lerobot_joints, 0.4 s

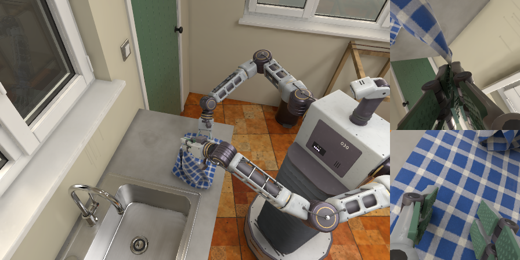R joints 80 106 -97 114 116 -49 -56, 452 -473 939, 38 45 -81, 76 -65 -1, 57. L joints 80 -8 -61 62 79 -51 150, 636 -344 1203, 23 -84 -49, 96 12 24, 2. Torso joints 363. Camera 974 276 2090, -35 -56 -75, -85 52 1
{"right_j1.pos": 80.4, "right_j2.pos": 105.5, "right_j3.pos": -97.5, "right_j4.pos": 114.2, "right_j5.pos": 116.0, "right_j6.pos": -48.8, "right_j7.pos": -55.5, "right_grip.pos": 50, "left_j1.pos": 79.5, "left_j2.pos": -8.4, "left_j3.pos": -61.1, "left_j4.pos": 61.8, "left_j5.pos": 78.6, "left_j6.pos": -51.0, "left_j7.pos": 149.5, "left_grip.pos": 1, "t1.pos": 362.7}

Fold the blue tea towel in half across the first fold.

{"right_j1.pos": 80.8, "right_j2.pos": 110.4, "right_j3.pos": -98.6, "right_j4.pos": 109.1, "right_j5.pos": 122.8, "right_j6.pos": -55.0, "right_j7.pos": -69.0, "right_grip.pos": 50, "left_j1.pos": 79.5, "left_j2.pos": -8.4, "left_j3.pos": -61.1, "left_j4.pos": 61.7, "left_j5.pos": 78.6, "left_j6.pos": -51.0, "left_j7.pos": 149.5, "left_grip.pos": 0, "t1.pos": 362.6}
